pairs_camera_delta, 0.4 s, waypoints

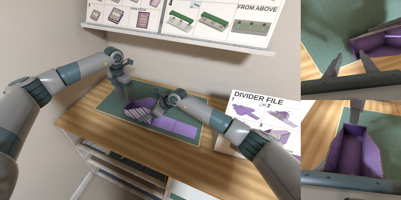R -36 79 821, -62 35 70, 40 -63 67, 88. L -145 -6 806, 8 74 67, 81 34 -48, 62. Base. Head 10 43. Camera 649, 0 -73 -69

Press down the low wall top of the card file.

R: position x=+0 y=+0 z=+0 rotation rx=+0.0 ry=+0.0 rz=+0.0 grip=-3 | L: position x=-11 y=-8 z=-1 rotation rx=-1.7 ry=+20.3 rz=+4.7 grip=+25 | base forward=+0 left=+0 turn_left=+0.0
